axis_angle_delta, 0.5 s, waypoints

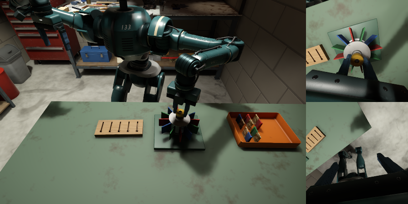R 344 -158 309, 0 0 -100, 0 -100 0, 110. L 346 418 132, 0 0 -100, 9 100 0, 33. Base. Camera 801 503 598, -67 -30 -67, -41 91 0

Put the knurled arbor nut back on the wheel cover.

right position: 0.0 0.0 0.0
left position: 0.0 0.0 -0.2; rotation: -0.03 0.14 -0.99 0.1; gripper: 4.5
base: 0.0 0.0 0.0
